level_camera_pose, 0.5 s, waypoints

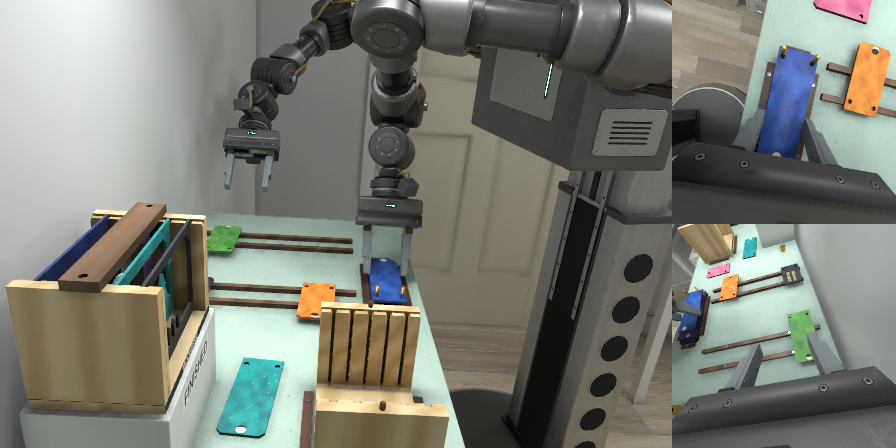R -157 334 1021, -1 64 -77, -100 0 1, 63. L 111 412 835, -1 91 -42, -100 -1 0, 53. Camera 441, 2 37 93, 100 -6 0
R461584505499564423400500501063 L528603459499591458400499500053

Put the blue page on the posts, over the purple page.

L528604459499591458400499500064
